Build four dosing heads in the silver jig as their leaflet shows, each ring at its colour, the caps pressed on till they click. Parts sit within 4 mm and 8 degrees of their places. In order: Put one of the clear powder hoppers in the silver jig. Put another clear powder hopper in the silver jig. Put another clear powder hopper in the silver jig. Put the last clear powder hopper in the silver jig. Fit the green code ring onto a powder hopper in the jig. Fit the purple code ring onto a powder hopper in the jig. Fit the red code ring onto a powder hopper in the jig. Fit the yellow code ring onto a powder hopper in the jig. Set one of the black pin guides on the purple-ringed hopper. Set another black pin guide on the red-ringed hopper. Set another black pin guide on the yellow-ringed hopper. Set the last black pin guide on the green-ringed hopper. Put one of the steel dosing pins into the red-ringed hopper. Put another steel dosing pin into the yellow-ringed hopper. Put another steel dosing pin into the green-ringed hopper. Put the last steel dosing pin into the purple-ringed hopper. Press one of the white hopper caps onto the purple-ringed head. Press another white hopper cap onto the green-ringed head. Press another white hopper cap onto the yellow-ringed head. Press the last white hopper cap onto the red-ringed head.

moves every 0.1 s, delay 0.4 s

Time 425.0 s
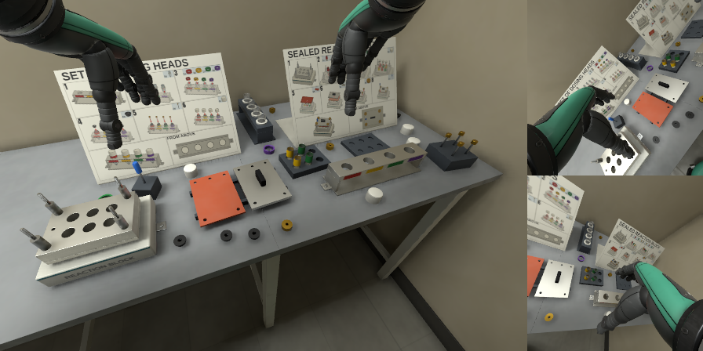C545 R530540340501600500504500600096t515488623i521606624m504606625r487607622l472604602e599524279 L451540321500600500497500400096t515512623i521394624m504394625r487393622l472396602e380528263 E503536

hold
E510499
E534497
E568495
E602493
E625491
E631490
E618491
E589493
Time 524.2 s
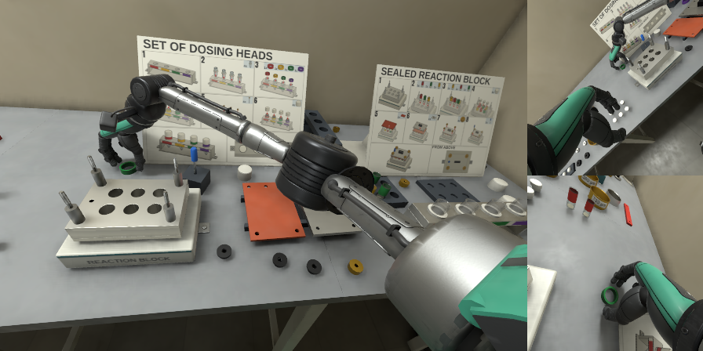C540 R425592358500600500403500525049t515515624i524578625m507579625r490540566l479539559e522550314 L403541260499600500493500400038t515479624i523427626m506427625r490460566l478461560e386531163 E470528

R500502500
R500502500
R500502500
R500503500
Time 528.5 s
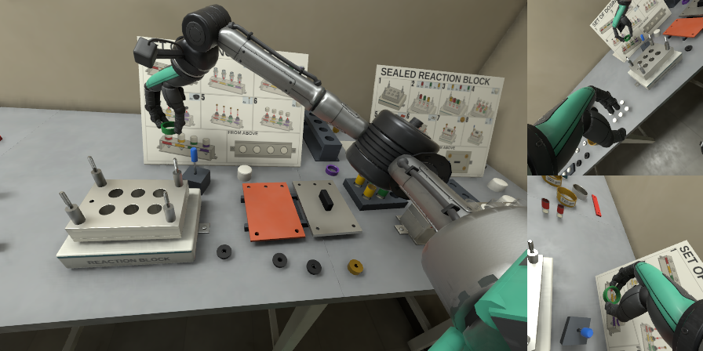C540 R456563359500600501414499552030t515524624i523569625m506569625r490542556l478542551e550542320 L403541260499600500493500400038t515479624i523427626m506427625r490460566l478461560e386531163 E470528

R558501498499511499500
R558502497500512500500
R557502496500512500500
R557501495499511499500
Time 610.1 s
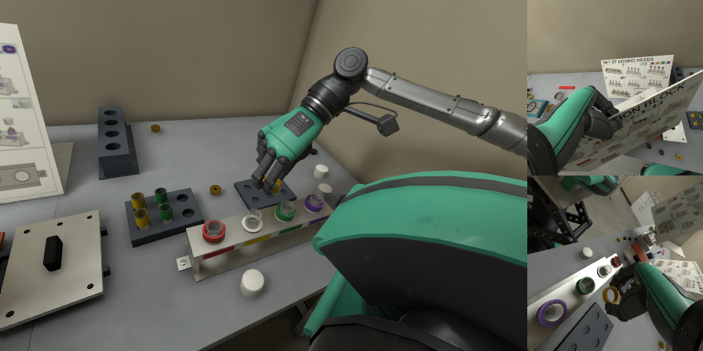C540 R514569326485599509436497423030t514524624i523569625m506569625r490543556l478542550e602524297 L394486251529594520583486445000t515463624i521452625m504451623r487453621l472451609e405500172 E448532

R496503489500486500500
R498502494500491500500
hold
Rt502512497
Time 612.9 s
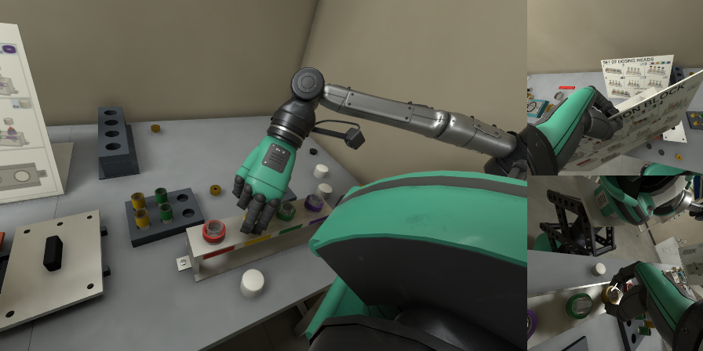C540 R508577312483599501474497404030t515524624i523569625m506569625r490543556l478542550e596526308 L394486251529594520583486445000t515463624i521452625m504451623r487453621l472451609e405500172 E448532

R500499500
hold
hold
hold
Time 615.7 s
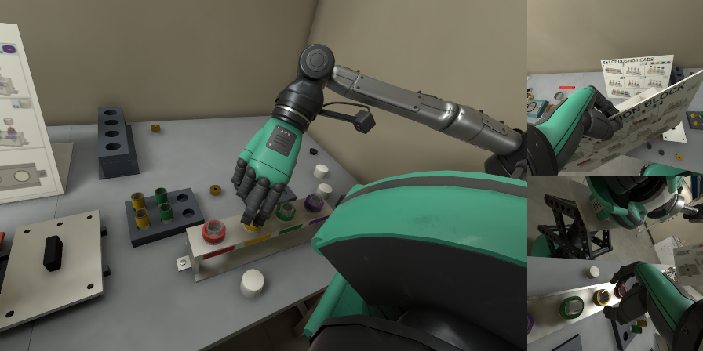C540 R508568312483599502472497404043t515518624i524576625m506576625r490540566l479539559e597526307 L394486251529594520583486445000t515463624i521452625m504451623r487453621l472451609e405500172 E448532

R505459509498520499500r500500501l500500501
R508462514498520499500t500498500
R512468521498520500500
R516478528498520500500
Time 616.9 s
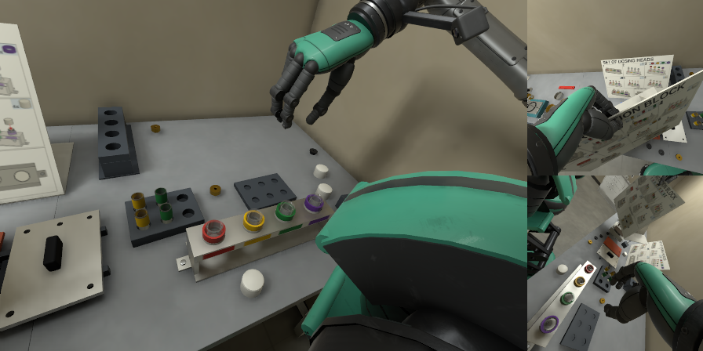C540 R519537332488599506411492455038t515520624i524573625m506574625r490540566l478539560e603522294 L394486251529594520583486445000t515463624i521452625m504451623r487453621l472451609e405500172 E448532

R517524532499520499500
R516524532499520499500
R516524531499520500500
R516524531499520500500
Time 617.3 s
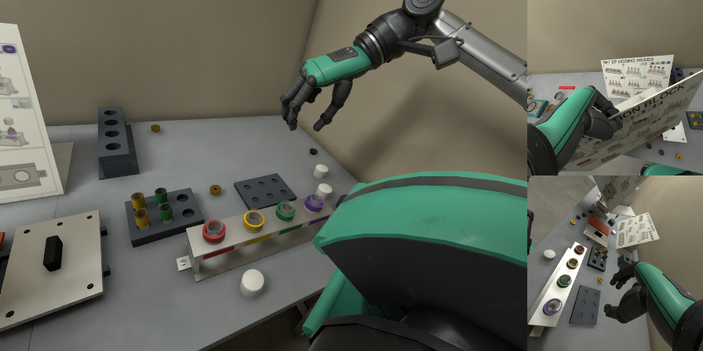C540 R526546345491599506402492481038t515520624i524573625m506574625r490540566l478539560e605521289 L394486251529594520583486445000t515463624i521452625m504451623r487453621l472451609e405500172 E448532

R517523531499520499500
R516523532499520499500
R516524532499520499500
R516524532499520500500
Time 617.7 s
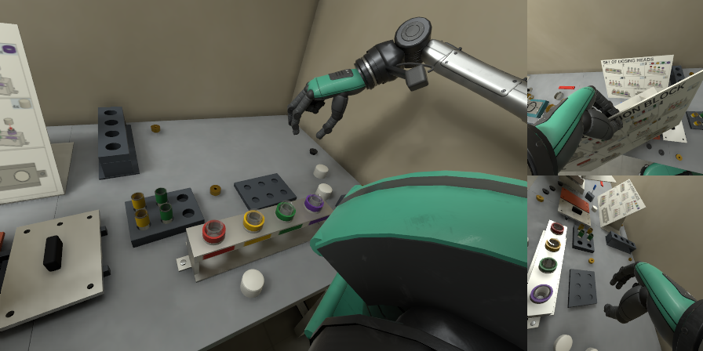C540 R533555358493600506401492509038t515520624i524573625m506574625r490540566l478539560e605519288 L394486251529594520583486445000t515463624i521452625m504451623r487453621l472451609e405500172 E448532

R516524531499520500500
R516524531499520499500
R516524531499520499500
R516524532499520500500
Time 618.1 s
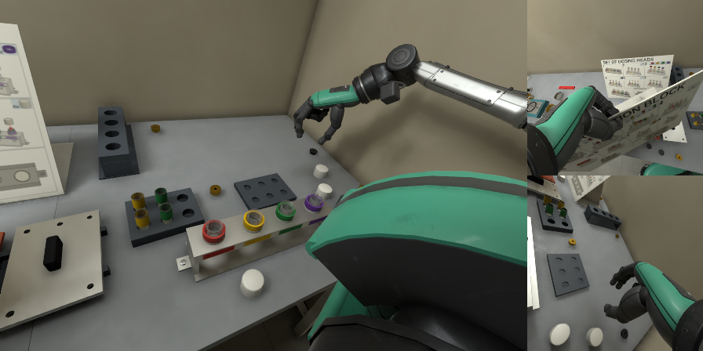C540 R539565371496600505407494536038t515520624i524573625m506574625r490540566l478539560e604518289 L394486251529594520583486445000t515463624i521452625m504451623r487453621l472451609e405500172 E448532

R516523532499521500500
R515523531498521499500e488493520
R514522529499520499500e487493520
R512519526499520499500
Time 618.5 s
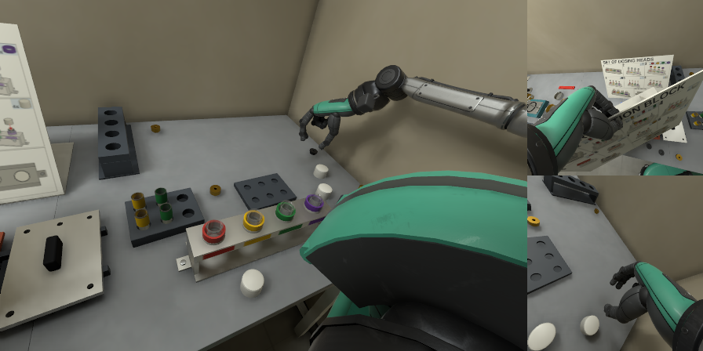C540 R546575384498600504420496560038t515520624i524573625m506574625r490540566l478539560e602516294 L394486251529594520583486445000t515463624i521452625m504451623r487453621l472451609e405500172 E448532

R510516521499520499500
R507512517499518500500
R505509512499515500500
R503505507500510500500
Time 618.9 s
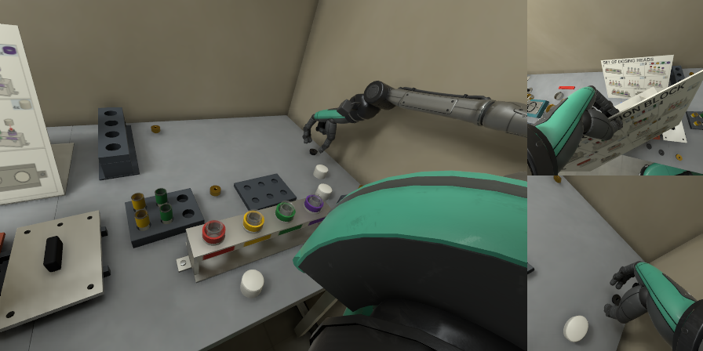C540 R553584396499600502440498580038t515520624i524573625m506574625r490540566l478539560e598515302 L394486251529594520583486445000t515463624i521452625m504451623r487453621l472451609e404500172 E448532

hold
hold
hold
R500500500
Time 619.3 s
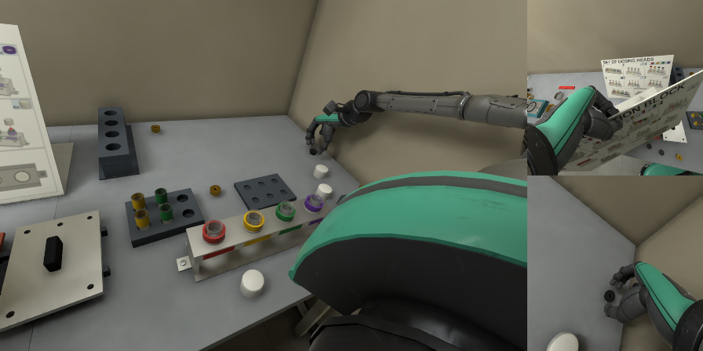C540 R556590404499600500462500593038t515520624i524573625m506574625r490540566l478539560e593513307 L394486251529594520583486445000t515463624i521452625m504451623r487453621l472451609e405500172 E448532

hold
R500501500
R501502500
R501504500
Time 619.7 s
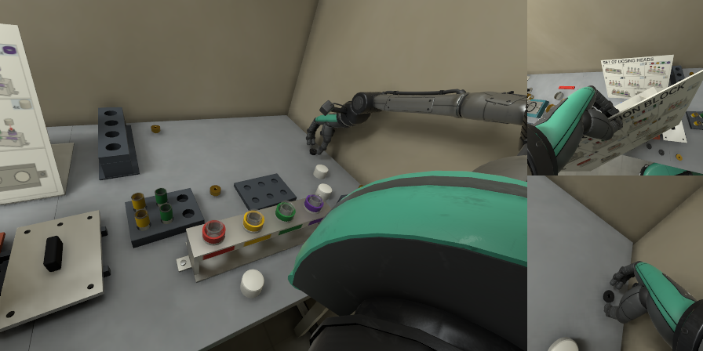C540 R557590404500600500466500594038t515520624i524573625m506574625r490540566l478539560e592512308 L394486251529594520583486445000t515463624i521452625m504451623r487453621l472451609e404500172 E448532

R501505500
R500505500
R500505500
R500505500
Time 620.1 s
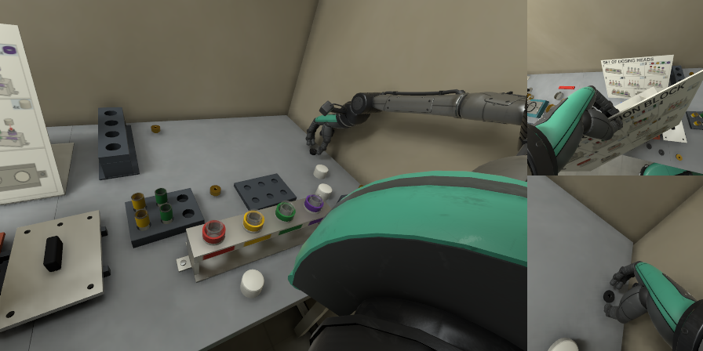C540 R557591404500600500466500594038t515520624i524573625m506574625r490540566l478539560e592512308 L394486251529594520583486445000t515463624i521452625m504451623r487453621l472451609e404500172 E448532

R501504499
R501503499
R500502500
R500502500 Lt505462480i497531480m501505497
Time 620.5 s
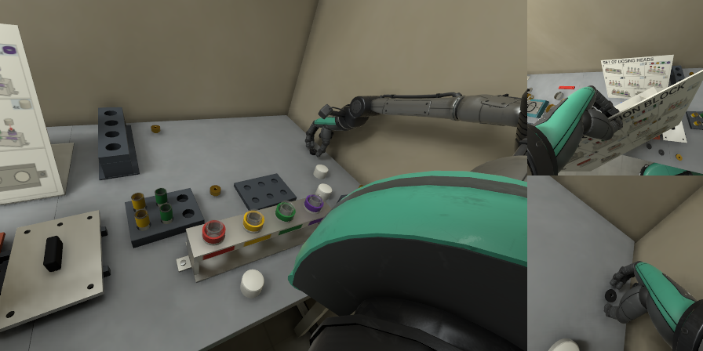C540 R557593404500600500466500594038t515520624i524573625m506574625r490540566l478539560e592513309 L394486251529594520583486445000t515463624i521452625m504451623r487453621l472451609e404500172 E448532

R500502500
R500503499
R500504500
R500500500
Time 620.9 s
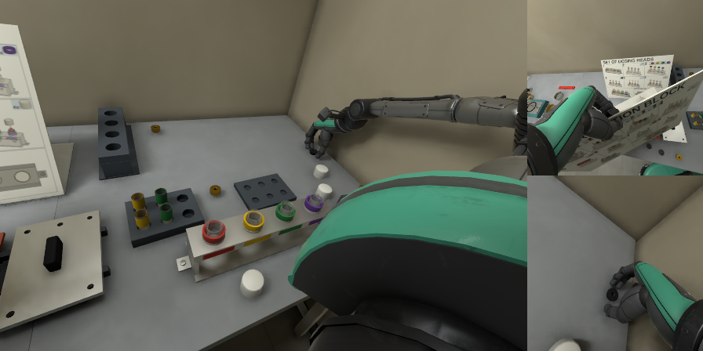C540 R557595404500600500466500594038t515520624i524573625m506574625r490540566l478539560e592513309 L394486251529594520583486445000t515463624i521452625m504451623r487453621l472451609e404500172 E448532

hold
hold
hold
hold
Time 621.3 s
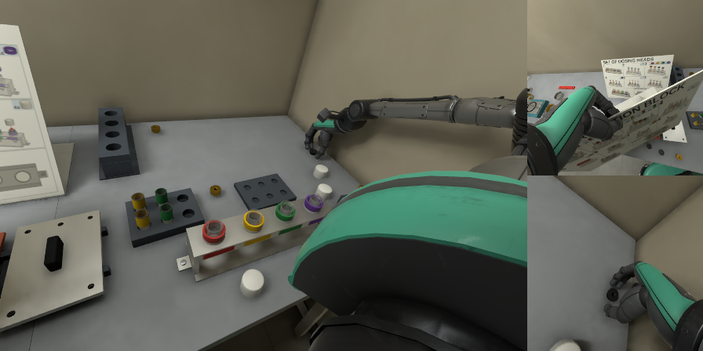C540 R557595405500600500466500594038t515520624i524573625m506574625r490540566l478539560e592513310 L394486251529594520583486445000t515463624i521452625m505451623r487453621l472451609e405501172 E448532

hold
hold
R501499500t500502500i500497500m500497500
Rt500508500i500491500m500492500
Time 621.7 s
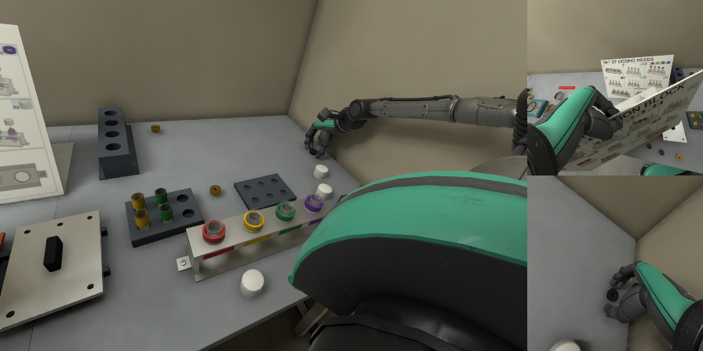C540 R557595404500600500466500594038t515520624i524573625m506573625r490540566l478539560e592513309 L394486251529594520583486445000t515463624i521452625m505451623r487453621l472451609e404500172 E448532

Rt500511500i500488500m500488500
Rt500511500i500492500m500490500
Rt500503500i500494500
Ri499498499m500499499
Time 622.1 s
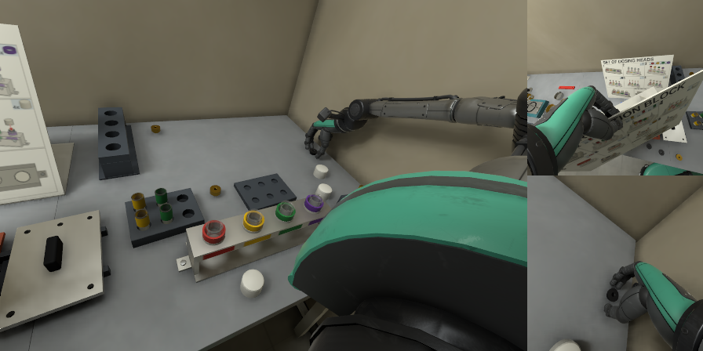C540 R557595404500600500466500594036t515521624i524572625m506572625r490540566l478539560e592513309 L394486251529594520583486445000t515463624i521452625m505451623r487453621l472451609e404500172 E448532

R500500499t501508497i499496498m500497497r500500498l501500498
Rt502514496i499495498m499496497r500500497
Rr500500497l501501497
Rt501512497i499493498m500494498r500500497
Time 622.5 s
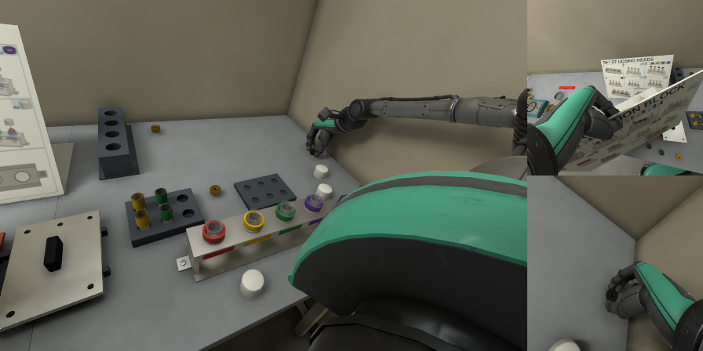C540 R557594405500600500466500594021t515527625i524563626m507563626r490540566l478539560e592513309 L394486251529594520583486445000t515463624i521452625m505451623r487453621l472451609e404500172 E448532

Rr500500497l501500498
Rr500500497l500500498
hold
Rr500500497l500500498
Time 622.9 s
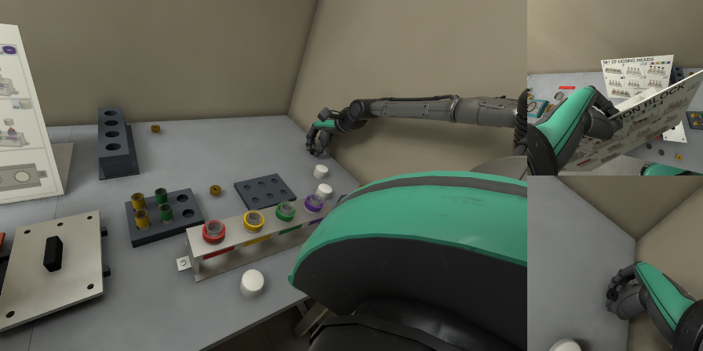C540 R557595404500600500466500594019t515529624i524563625m506563625r490540563l479540557e592513309 L394486251529594520583486445000t515463624i521452625m505451623r487453621l472451609e404500172 E448532

R500497500
R500492500r500501498l500501498
R500485500
R501478500
R499474496500498500500r499501499l500501498
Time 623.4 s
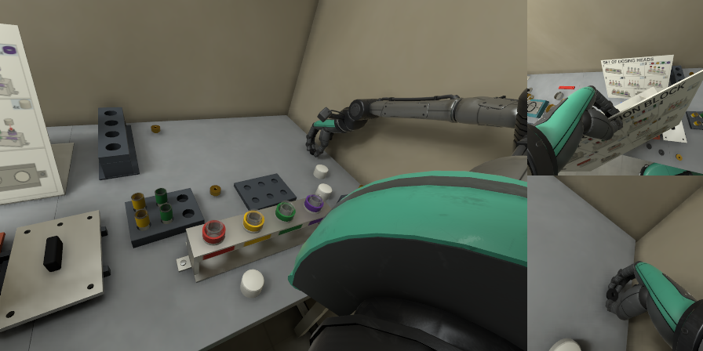C540 R557594404500600500466500594019t515529624i524563625m506563625r490540559l479540554e592513309 L394486251529594520583486445000t515463624i521452625m505451623r487453621l472451609e404500172 E448532

R497475488500494500500
R495477477500489500500
R493480466500484500500r500501499
R491483458499481500500
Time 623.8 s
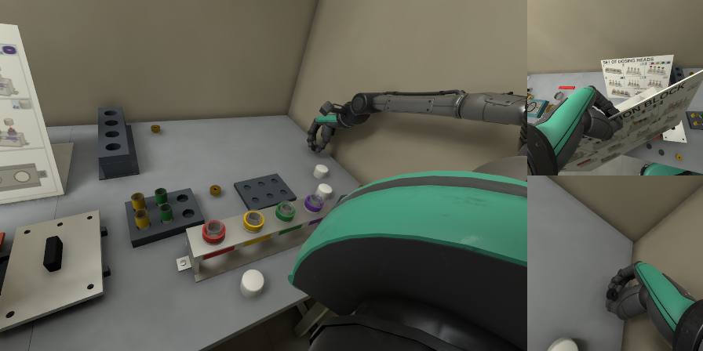C540 R557589404500600500466500594019t515529624i524563625m506563625r490541558l478541552e592512308 L394486251529594520583486445000t515463624i521452625m505451623r487453621l472451609e404500172 E448532

R489486455499479500500
R489488454499479500500
R489490453499478500500
R489491453499479501500
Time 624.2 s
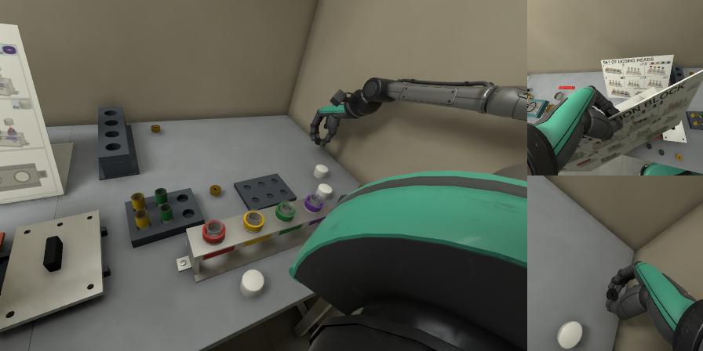C540 R555580396500600501453499588019t515529624i524563625m506563625r490542556l478542551e597509300 L394486251529594520583486445000t515463624i521452625m505451623r487453621l472451609e405500172 E448532

R489492453499479501500
R489493453499479500500
R489493453499478500500
R489493453499479500500
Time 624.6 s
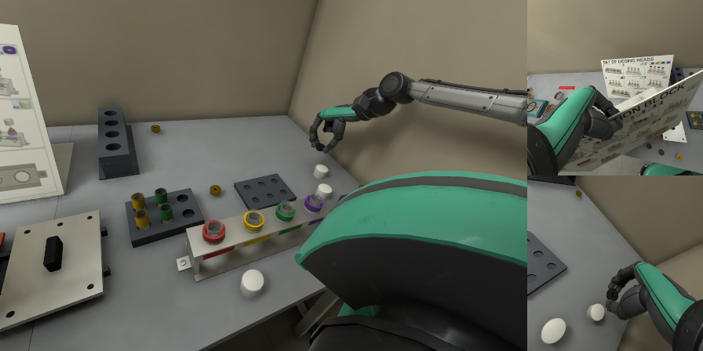C540 R551575378501600500430500572019t515529624i524563625m507563625r490542556l478542551e603511287 L394486251529594520583486445000t515463624i521452625m505451623r487453621l472451609e404500172 E448532

R489494453499479500500
R489494453499479500500e506519480
R490494455498479501500e507528484
R491496459498479501500e506534490
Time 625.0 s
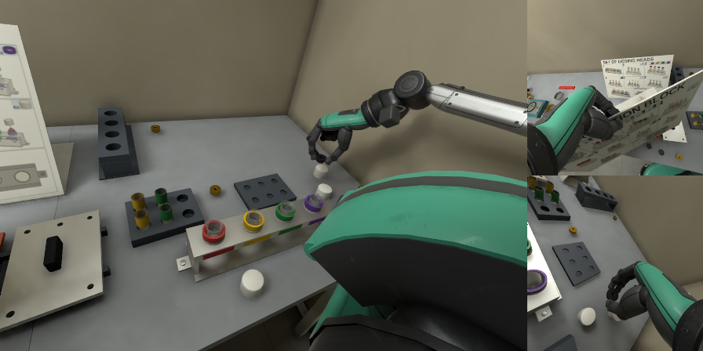C540 R546572359500600501413500549019t515529624i524563625m507563625r490542556l478542551e607515276 L394486251529594520583486445000t515463624i521452625m505451623r487453621l472451609e404500172 E448532

R492498465499478500500e504528497
R494500474499481500500e502518501
R496502483499485500500
R498503490499490500500
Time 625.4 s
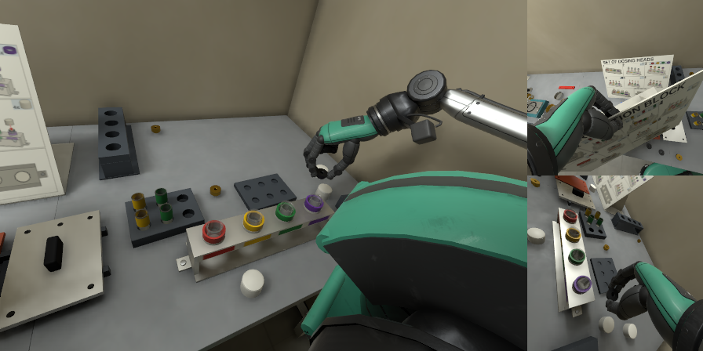C540 R542570341500600500402500522019t515529624i524563625m507563625r490542556l478542551e609522268 L394486251529594520583486445000t515463624i521452625m505451623r487453621l472451609e405500172 E448532

hold
hold
Lt506462479r503507496
hold
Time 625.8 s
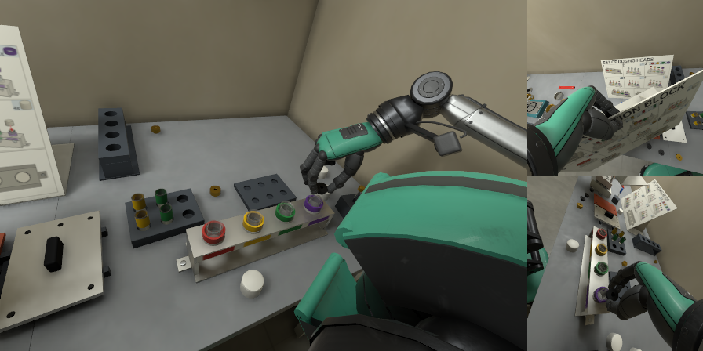C540 R539570330500600500400500496019t515529624i524563625m507563625r490542556l478542551e610531266 L394486251529594520583486445000t515463624i521452625m505451623r487453621l472451609e404501172 E448532

R500500499t501512497m500495499r500501500 Lr502506497
R499500499 Lr500503498
R498501499
R498503499
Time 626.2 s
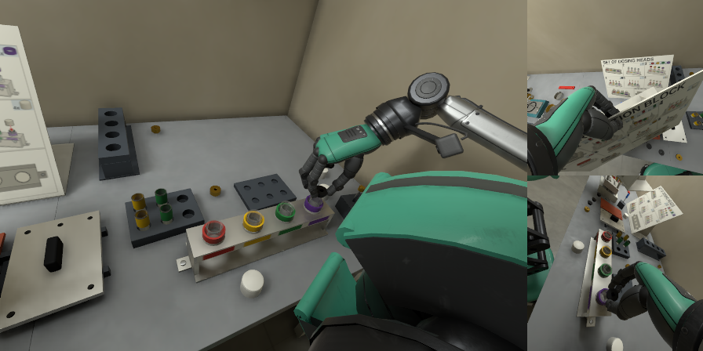C540 R539570329500600500400500492019t515529624i524563625m507563625r490542556l478542551e610531267 L394486251529594520583486445000t515463624i521452625m505451623r487453621l472451609e404501172 E448532

R499504499
R500504499
R500503500
R500503500
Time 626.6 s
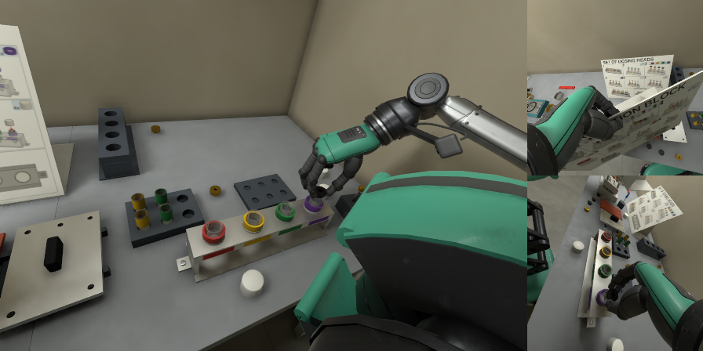C540 R539570328500600500400500492019t515529624i524563625m507563626r490543556l478542551e610531267 L394486251529594520583486445000t515463624i521452625m505451623r488452621l472451609e404501172 E448532

R500502500
R501502500
R501502500
R501503500
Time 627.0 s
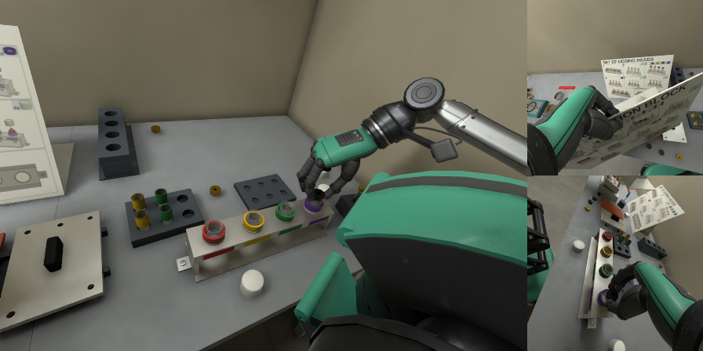C540 R538572328500600499400500492019t515529624i524563625m507563626r490543556l478542551e610531267 L394486251529594520583486445000t515463624i521452625m505451623r488452621l472451609e404501172 E448532

R500503499
R500503499
R500503500
R500503500
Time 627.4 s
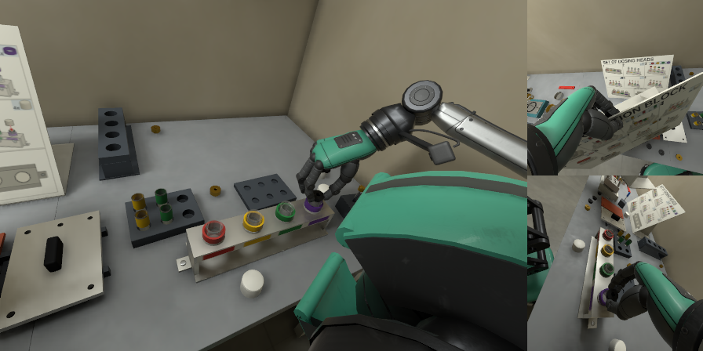C540 R538573328500600499400500492019t515529624i524563625m507563626r490543556l478542551e610531267 L394486251529594520583486445000t515463624i521452625m505451623r488452621l472451609e404501172 E448532

R500499500
hold
hold
hold
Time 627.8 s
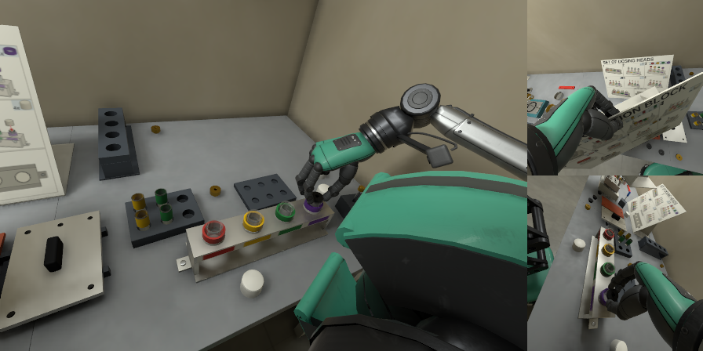C540 R538574328500600500400500492019t515529624i524562625m507563625r490543556l478542551e610531267 L394486251529594520583486445000t515463624i521452625m505451623r488452621l472451609e404501172 E448532

hold
hold
Rt501507498i499496499m500497499
Rt500501500i500499500m500499500
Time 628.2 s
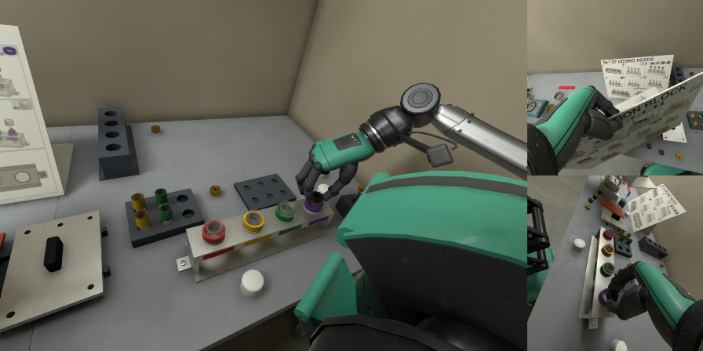C540 R538574328500600499400500492019t515529624i524562625m507563626r490543556l478542551e611531267 L394486251529594520583486445000t515463624i521452625m505451623r488452621l472451609e404501172 E448532

Rt500499500i500501500m500501500
Rt500499500i500502500m500502500
Rt500498500i500502500m500503500
Rt500498500i500503500m500503500
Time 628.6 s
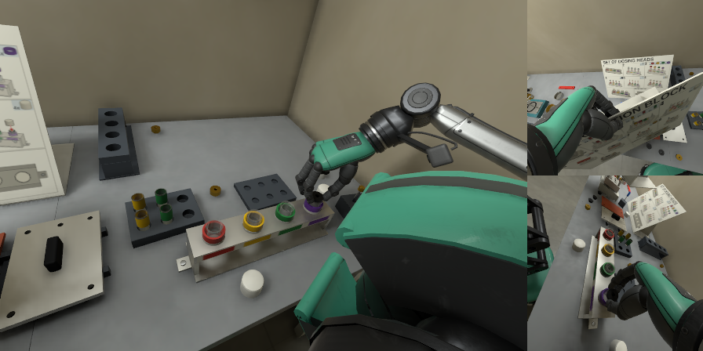C540 R538574328500600499400500492019t514529624i524562625m507563626r490543556l478542551e610531267 L394486251529594520583486445000t515463624i521452625m505451623r488452621l472451609e404501172 E448532

Rt500493500i500508500m500507500r500499502l500499501
Rt501495500r500500504l501498505
Rr500499504l500499504
Ri499501500r500497504l500500504
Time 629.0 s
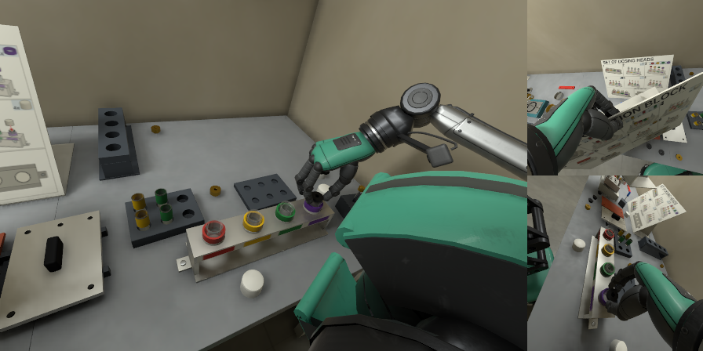C540 R538574328500600499400500492024t514526624i524565625m507566626r490543556l478542551e610531267 L394486251529594520583486445000t515463624i521452625m505451623r488452621l472451609e404501172 E448532

Rr500498504l500499504
Rr500499505l501499504 Lt507462479
R501499500
R501496500
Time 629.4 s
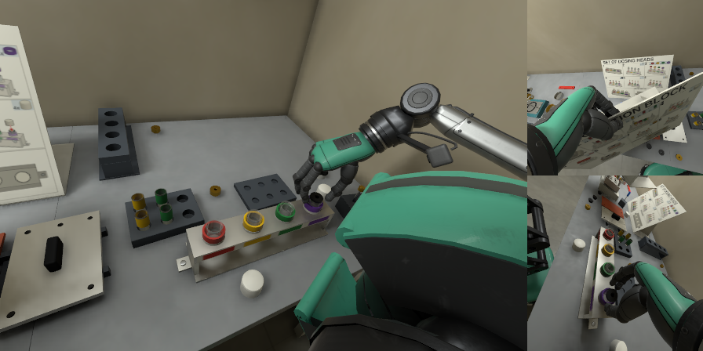C540 R538574328500600499400500492036t515521624i524572625m507572626r490542560l478540554e610531267 L394486251529594520583486445000t515463624i521452625m505451623r488452621l472451609e404501172 E448532

R500492500l500500501
R500488499
R498483499500501500500t500499500i500501500m500501499e500503503
R495476499500503500500e500513508
